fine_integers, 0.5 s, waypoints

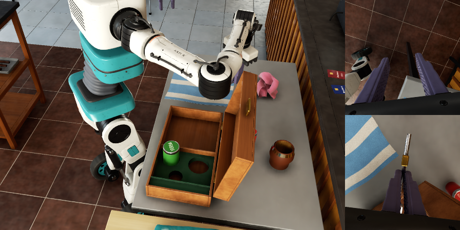R 402 -336 173, 8 6 -99, 9 -99 -6, 6. L 449 299 178, 0 0 -100, 98 -20 0, 50. Base. Camera -312 -1118 973, 35 63 -69, 87 -49 0
40196,-33640,17258,-30774,-1331,-1252,599,44898,29946,17805,24294,19916,-72,5001,0,0,0

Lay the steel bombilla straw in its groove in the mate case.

23899,-38596,16697,-30651,2295,-47,22,44916,29956,17875,24310,19878,-77,5001,-18,6,-2
